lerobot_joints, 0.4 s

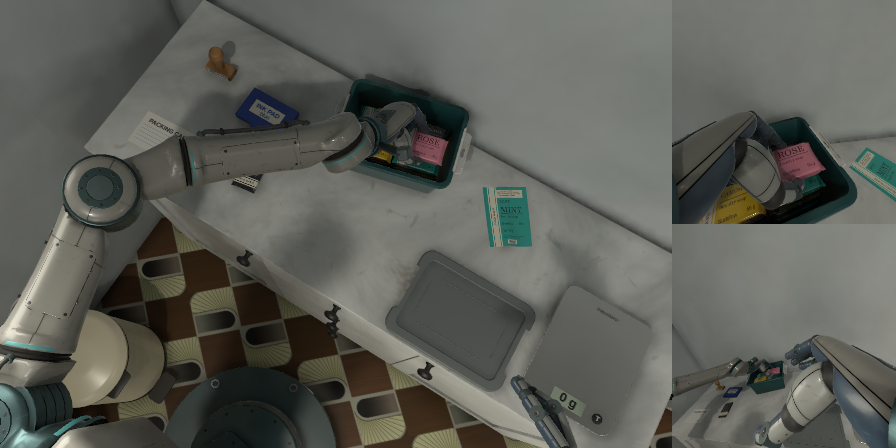R joints 149 107 71 129 99 73 -149, 404 -223 407, 10 83 -54, 99 -3 13, 93, tips 15 -10 122, 21 103 119, 4 105 123, -13 105 119, -28 101 98. L joints 95 28 71 67 59 39 -101, 760 67 113, 21 -51 -84, -94 -34 -3, 23, tips 17 -15 122, 15 -76 123, 7 -32 70, -8 -28 65, -17 -31 57. Torso joints 766. Camera 341 -68 1010, 22 17 -96, 62 -78 0
{"right_j1.pos": 149.4, "right_j2.pos": 107.3, "right_j3.pos": 71.4, "right_j4.pos": 129.4, "right_j5.pos": 98.6, "right_j6.pos": 73.0, "right_j7.pos": -149.3, "right_grip.pos": 100, "right_thumb_x.pos": 14.8, "right_thumb_y.pos": -9.7, "right_thumb_z.pos": 122.0, "right_index_x.pos": 21.3, "right_index_y.pos": 103.4, "right_index_z.pos": 119.1, "right_middle_x.pos": 3.9, "right_middle_y.pos": 105.1, "right_middle_z.pos": 122.9, "right_ring_x.pos": -12.6, "right_ring_y.pos": 105.4, "right_ring_z.pos": 119.5, "right_little_x.pos": -28.3, "right_little_y.pos": 101.5, "right_little_z.pos": 98.4, "left_j1.pos": 95.4, "left_j2.pos": 27.6, "left_j3.pos": 70.6, "left_j4.pos": 67.2, "left_j5.pos": 59.3, "left_j6.pos": 38.7, "left_j7.pos": -101.3, "left_grip.pos": 25, "left_thumb_x.pos": 16.5, "left_thumb_y.pos": -15.5, "left_thumb_z.pos": 121.9, "left_index_x.pos": 15.0, "left_index_y.pos": -75.6, "left_index_z.pos": 122.9, "left_middle_x.pos": 6.8, "left_middle_y.pos": -32.2, "left_middle_z.pos": 69.6, "left_ring_x.pos": -8.0, "left_ring_y.pos": -28.4, "left_ring_z.pos": 64.7, "left_little_x.pos": -17.1, "left_little_y.pos": -31.1, "left_little_z.pos": 56.6, "t1.pos": 766.3}

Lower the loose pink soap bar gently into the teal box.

{"right_j1.pos": 149.4, "right_j2.pos": 107.3, "right_j3.pos": 71.4, "right_j4.pos": 129.5, "right_j5.pos": 98.6, "right_j6.pos": 73.0, "right_j7.pos": -149.3, "right_grip.pos": 100, "right_thumb_x.pos": 14.8, "right_thumb_y.pos": -9.7, "right_thumb_z.pos": 122.0, "right_index_x.pos": 21.3, "right_index_y.pos": 103.4, "right_index_z.pos": 119.1, "right_middle_x.pos": 3.9, "right_middle_y.pos": 105.1, "right_middle_z.pos": 122.9, "right_ring_x.pos": -12.6, "right_ring_y.pos": 105.3, "right_ring_z.pos": 119.5, "right_little_x.pos": -28.4, "right_little_y.pos": 101.5, "right_little_z.pos": 98.4, "left_j1.pos": 94.6, "left_j2.pos": 27.1, "left_j3.pos": 70.2, "left_j4.pos": 67.1, "left_j5.pos": 57.6, "left_j6.pos": 38.1, "left_j7.pos": -98.9, "left_grip.pos": 9, "left_thumb_x.pos": 17.6, "left_thumb_y.pos": -27.5, "left_thumb_z.pos": 119.9, "left_index_x.pos": 16.5, "left_index_y.pos": -62.7, "left_index_z.pos": 121.2, "left_middle_x.pos": 6.7, "left_middle_y.pos": -32.0, "left_middle_z.pos": 69.5, "left_ring_x.pos": -8.2, "left_ring_y.pos": -28.5, "left_ring_z.pos": 63.3, "left_little_x.pos": -16.4, "left_little_y.pos": -31.2, "left_little_z.pos": 57.6, "t1.pos": 766.3}
